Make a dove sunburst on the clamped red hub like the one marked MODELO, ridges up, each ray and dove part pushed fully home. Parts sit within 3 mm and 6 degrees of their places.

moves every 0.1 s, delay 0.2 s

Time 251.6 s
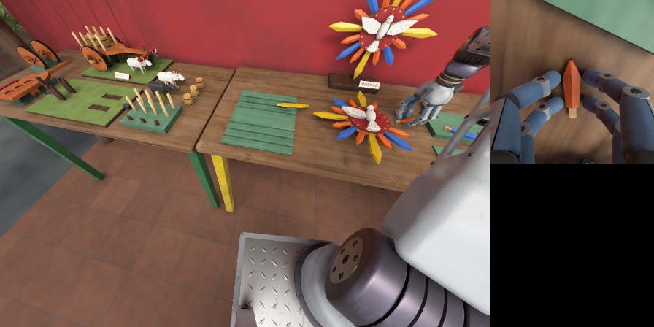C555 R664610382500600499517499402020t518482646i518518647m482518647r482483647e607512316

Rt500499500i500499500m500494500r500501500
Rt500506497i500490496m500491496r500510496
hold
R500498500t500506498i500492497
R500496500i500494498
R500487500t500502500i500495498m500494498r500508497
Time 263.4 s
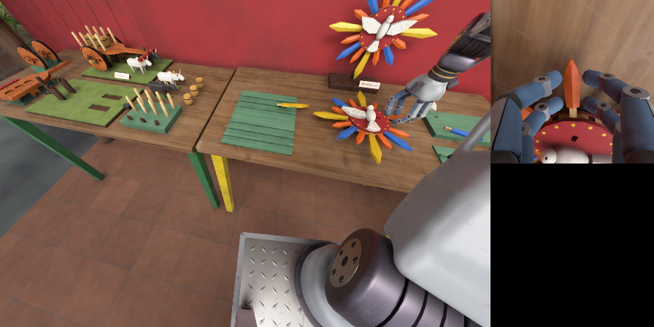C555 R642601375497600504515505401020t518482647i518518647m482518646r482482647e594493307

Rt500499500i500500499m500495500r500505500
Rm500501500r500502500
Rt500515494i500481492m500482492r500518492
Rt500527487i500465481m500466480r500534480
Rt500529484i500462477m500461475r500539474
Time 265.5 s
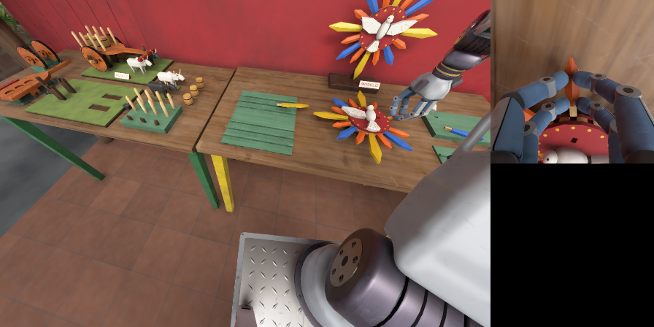C555 R645599376496600503515504401000t518493641i518504640m482511645r482489646e595494307

Rt500510494i500485491m500471483r500529482
Rt500504498i500493497m500479490r500521489
Rt500497501i500502502m500488495r500512495
Rt500491503i500512505m500499499r500502499
Rt500491503r500501499
Rt500502499i500498498m500488494r500512494
Rt500519491i500475486m500471484r500528484
Rt500529483i500462473m500460471r500540470
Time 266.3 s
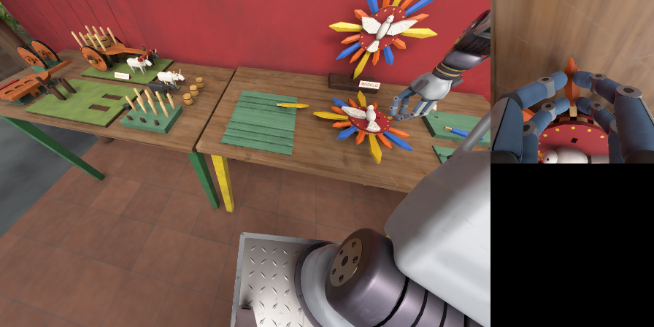C555 R645599376496600503515504401011t518485644i518512644m482512645r482489645e595494307

Rt500521487i500472480m500460472r500540471
Rt500514492i500481488m500467479r500533479
Rt500507496i500490494m500475486r500525486
Rt500500499i500499499m500484492r500516492
Rt500494502i500508504m500493497r500507497
Rt500490504i500513506m500499500r500501500
Rt500493503i500510504m500497499r500503499
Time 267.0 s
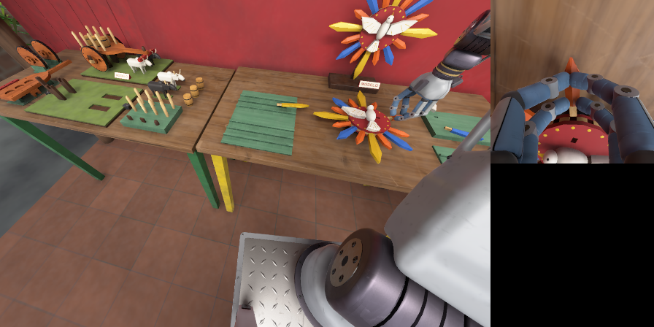C555 R645599376496600503515504401001t518489642i518507642m482512645r482489645e595494307

Rt500510496i500487493m500479490r500521490
Rt500525486i500467478m500465477r500535476
Rt500527483i500464474m500460470r500540470
Rt500519488i500474482m500460472r500540471
Rt500513493i500482490m500467480r500533479
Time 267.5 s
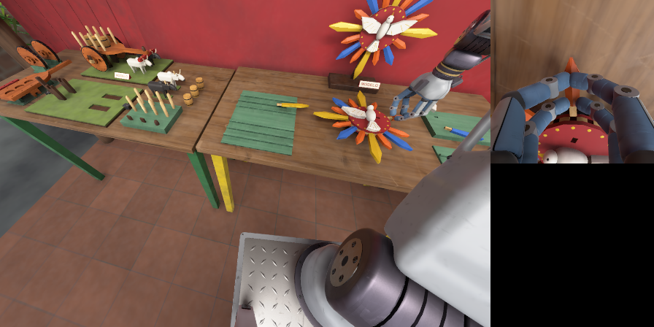C555 R645599376496600503515504401000t518493641i518503639m482511645r482489645e595494307

Rt500506497i500491496m500475487r500525486
Rt500499500i500499500m500484492r500516492
Rt500493502i500509504m500494497r500507497
Rt500490504i500514506m500499500r500501500
Rt500493503i500510505m500497499r500503499
Rt500510495i500487493m500479489r500521489
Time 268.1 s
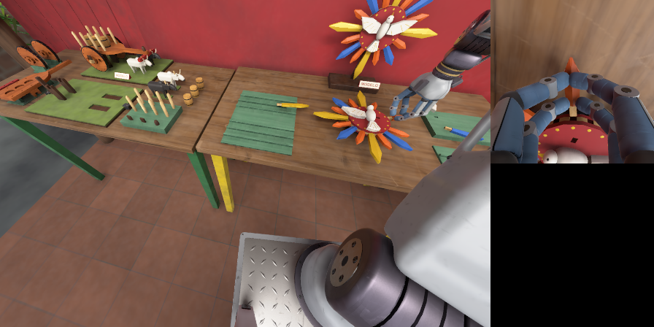C555 R645599376496600503515504401002t518488642i518507642m482511645r482489645e595494307

Rt500526486i500466478m500465476r500535476
Rt500528483i500464473m500460470r500540469
Rt500519489i500474482m500460471r500540471
Rt500512493i500482489m500467479r500533479
Rt500506497i500491495m500475486r500525486
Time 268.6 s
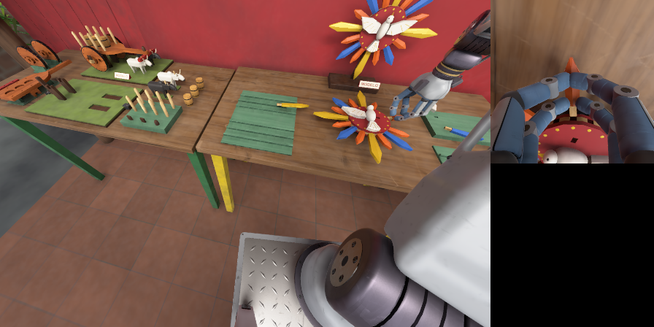C555 R645599376496600503515504401000t518493641i518503639m482511645r482489646e595494307

Rt500499500i500499500m500484492r500516492
Rt500493503i500509504m500494497r500507497
Rt500489504i500514506m500499499r500501499
Rt500493503i500510505m500497499r500503499
Rt500510495i500487493m500479489r500521489
Rt500526486i500466478m500465477r500535477
Rt500528483i500463473m500460470r500540470
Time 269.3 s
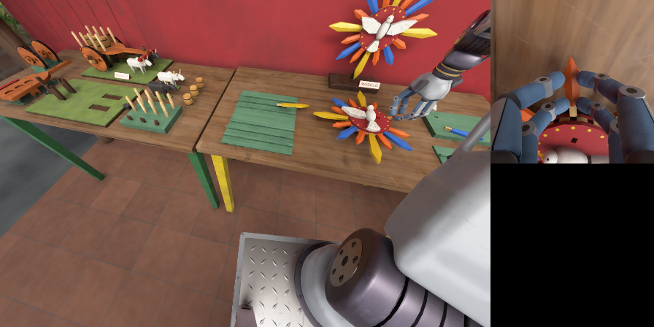C555 R645599376496600503515504401015t518483644i518514645m482512645r482489645e595494307

Rt500519489i500474482m500460472r500540471
Rt500512493i500482489m500467479r500533479
Rt500505497i500491495m500475486r500525486
Rt500499500i500499500m500484492r500516492
Rt500492503i500509504m500494497r500507497
Rt500489504i500514506m500499500r500501500
Rt500495502i500508504m500496498r500505498
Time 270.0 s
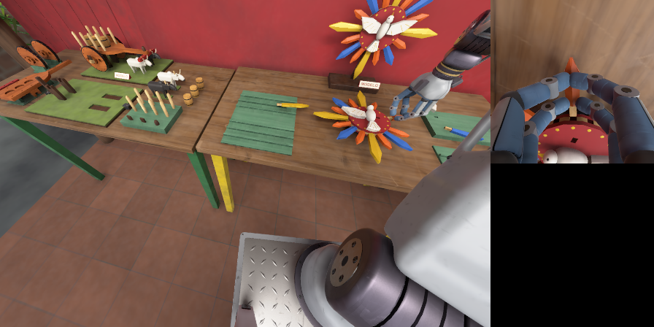C555 R645599376496600503515504401000t518491641i518504640m482511645r482489645e595494307

Rt500513495i500484492m500478489r500522488
Rt500527486i500465477m500464476r500537475
Rt500526485i500465475m500460471r500540470
Rt500516491i500478486m500464477r500536476
Rt500509495i500486493m500472484r500528483
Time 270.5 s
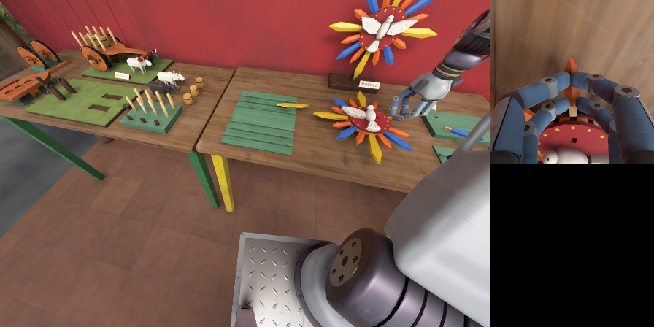C555 R645599376496600503515504401000t518493641i518503639m482511645r482489645e595494307

Rt500502499i500495498m500480490r500520490
Rt500496501i500504502m500490495r500511495
Rt500490504i500513506m500499500r500501500
Rt500491503
Rt500503499i500496498m500486494r500514494
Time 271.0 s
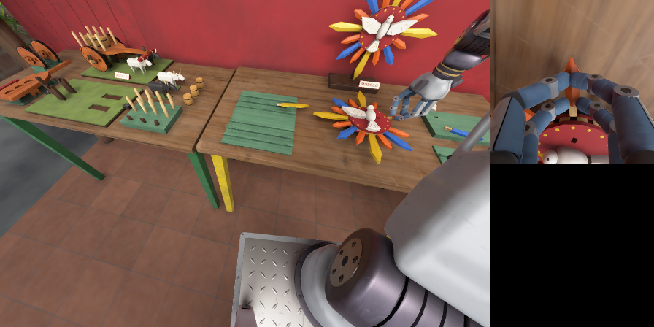C555 R645599376496600503515504401003t518489643i518507642m482511645r482489645e595494307

Rt500520490i500472483m500470482r500530482
Rt500529483i500461472m500460470r500541470
Rt500520488i500473481m500461472r500539472
Rt500513493i500483489m500468480r500532479
Rt500506497i500491496m500476487r500524487
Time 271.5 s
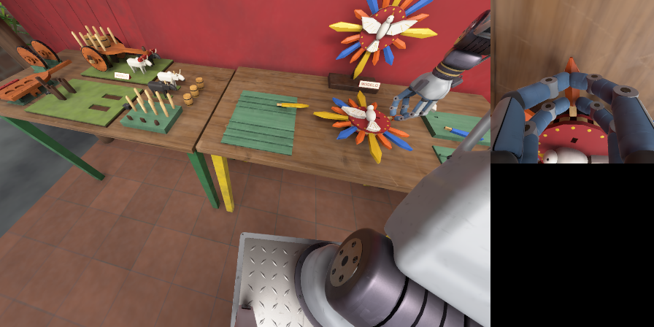C555 R645599376496600503515504401000t518493641i518503639m482511645r482489646e595494307

Rt500499500i500500501m500485493r500516493
Rt500493502i500509504m500495497r500506497
Rt500490503i500513505m500499499r500501499
Rt500493503i500511504
Rt500509497i500489495m500483492r500517492
Rt500524488i500469481m500467480r500533479
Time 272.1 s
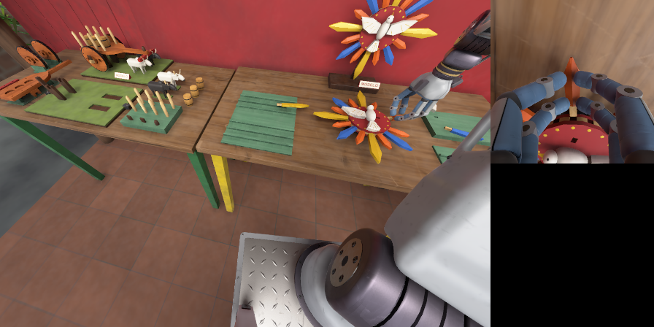C555 R645599376496600503515504401014t518483644i518514645m482512645r482489645e595494307

Rt500529483i500462473m500460471r500540470
Rt500519488i500474481m500461472r500539472
Rt500513493i500482489m500468480r500532480
Rt500506497i500491495m500476487r500524487
Rt500499500i500499500m500485493r500515493
Rt500493503i500509504m500494498r500506498
Rt500490504i500513506m500499500r500501500
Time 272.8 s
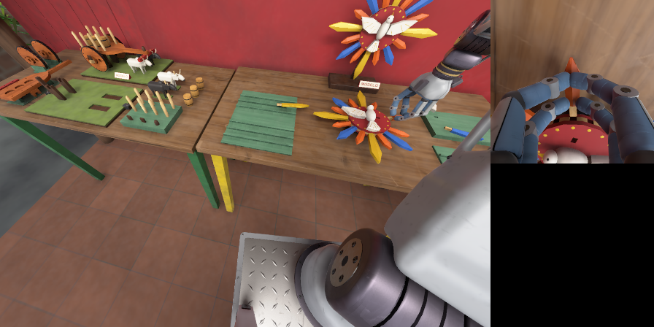C555 R645599376496600503515504401000t518492641i518504640m482512645r482489645e595494307

Rt500495502i500508503m500495498r500505498
Rt500512494i500484491m500478488r500522488
Rt500526485i500465476m500463475r500537475
Rt500526484i500465475m500460470r500540470
Rt500516491i500478486m500464476r500536476
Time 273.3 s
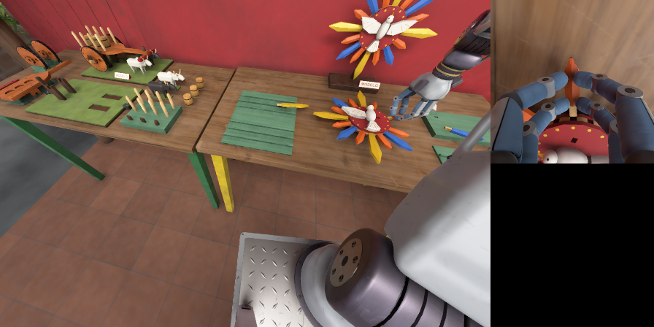C555 R645599376496600503515504401000t518493641i518503639m482511645r482489645e595494307

Rt500509495i500487493m500472483r500528483
Rt500503499i500496499m500480490r500520490
Rt500496502i500505503m500490496r500511496
Rt500490504i500514506m500499500r500501500
hold
Rt500502499i500497499m500488495r500512495
Rt500520490i500474485m500471483r500528483
Rt500530482i500461472m500460470r500540470
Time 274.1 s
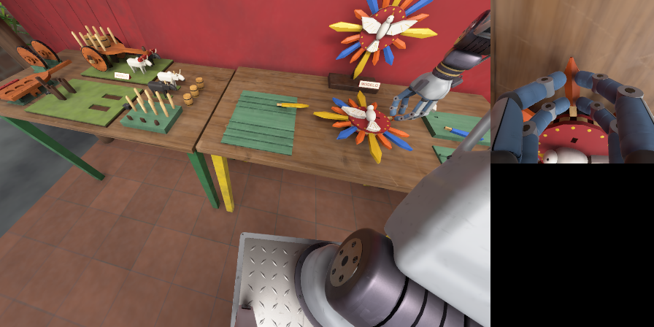C555 R645599376496600503515504401015t518484645i518514645m482512646r482489646e595494307

Rt500521487i500471479m500460471
Rt500513493i500481489m500467479r500533479
Rt500506497i500490495m500475486r500525486
Rt500500499i500499500m500484492r500516492
Rt500493503i500508504m500493497r500507497
Rt500490503i500513505m500499499r500501499
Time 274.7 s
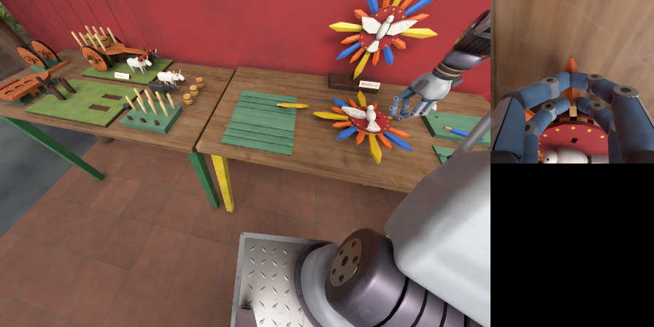C555 R645599376496600503515504401000t518491641i518504640m482511645r482489646e595494307

Rt500493503i500510504m500497499r500503499
Rt500510495i500487493m500479489r500521489
Rt500525487i500467479m500465477r500535477
Rt500528484i500464474m500460471r500540470
Rt500519489i500474482r500540471
